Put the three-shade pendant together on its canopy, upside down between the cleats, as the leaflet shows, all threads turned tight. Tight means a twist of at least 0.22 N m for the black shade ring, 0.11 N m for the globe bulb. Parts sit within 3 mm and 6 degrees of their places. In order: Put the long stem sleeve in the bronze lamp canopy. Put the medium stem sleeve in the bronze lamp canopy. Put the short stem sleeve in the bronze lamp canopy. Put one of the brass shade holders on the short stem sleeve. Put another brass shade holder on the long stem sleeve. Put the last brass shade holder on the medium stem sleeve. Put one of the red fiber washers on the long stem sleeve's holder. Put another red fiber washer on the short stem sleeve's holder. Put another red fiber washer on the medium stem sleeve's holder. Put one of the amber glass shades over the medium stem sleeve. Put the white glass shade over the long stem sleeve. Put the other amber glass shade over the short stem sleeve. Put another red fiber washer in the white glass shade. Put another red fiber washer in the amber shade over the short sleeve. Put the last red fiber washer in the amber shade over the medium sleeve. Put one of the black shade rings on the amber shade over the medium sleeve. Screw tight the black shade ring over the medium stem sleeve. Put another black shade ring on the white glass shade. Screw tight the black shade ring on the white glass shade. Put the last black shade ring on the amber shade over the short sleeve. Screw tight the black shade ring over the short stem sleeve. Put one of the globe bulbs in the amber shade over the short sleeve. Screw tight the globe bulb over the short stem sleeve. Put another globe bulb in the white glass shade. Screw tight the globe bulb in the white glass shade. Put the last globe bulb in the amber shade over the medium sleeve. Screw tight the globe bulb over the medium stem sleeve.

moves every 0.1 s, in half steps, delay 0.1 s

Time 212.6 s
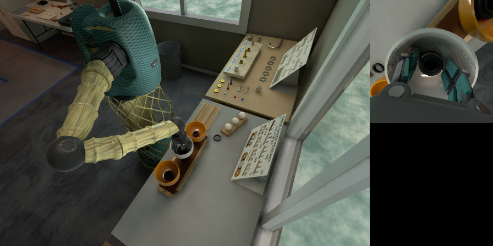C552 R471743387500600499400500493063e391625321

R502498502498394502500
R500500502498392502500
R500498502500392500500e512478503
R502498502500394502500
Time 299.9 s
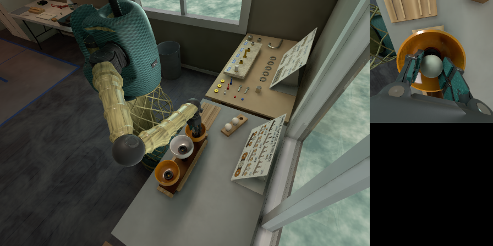C552 R492749424500600499549500413045e435642331

R502500502502608498500
R502500502502608498500e480536498
R502500502502606498500
R502500502502606498500e480532498
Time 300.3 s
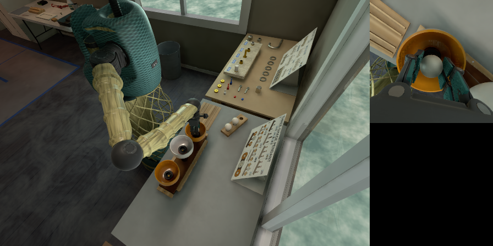C552 R492749424500600499471499404045e431650331

R502500502502608498500e476538498
R502500500502608496500
R502500500502606496500e478532500
R502500500502606496500
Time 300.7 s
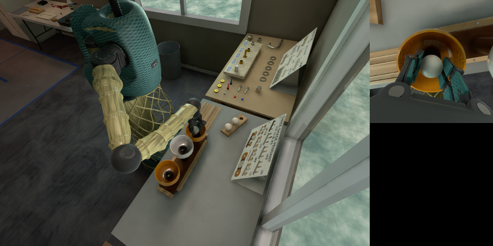C552 R492749424500600499411499454045e427657330

R502500500502608496500e476532500
R502500500502608496500
R500500500500580496500e480526500
R500500500500536496500
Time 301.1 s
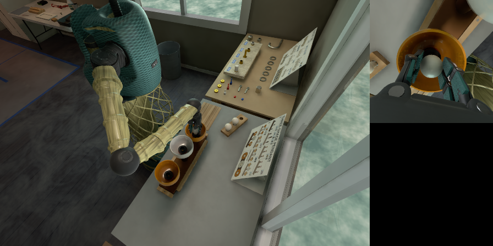C552 R492749424499600500404499529045e423663331

hold
hold
R500500500498500498513
hold
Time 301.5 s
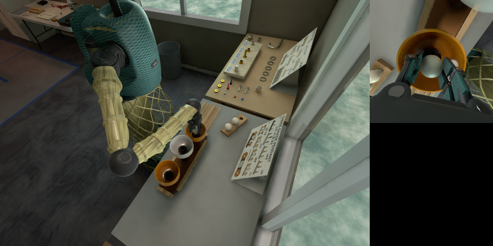C552 R492749424500600500407500537045e422665331

hold
R500498502
R500498502500490500500
R500500502498450500500
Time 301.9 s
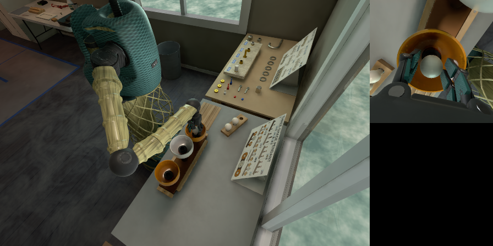C552 R492749424501600500407501536058e422665331

R500500500498412500500e514476499
R502498500498394500500
R500500502498392502500e516472498
R500500502498390502500
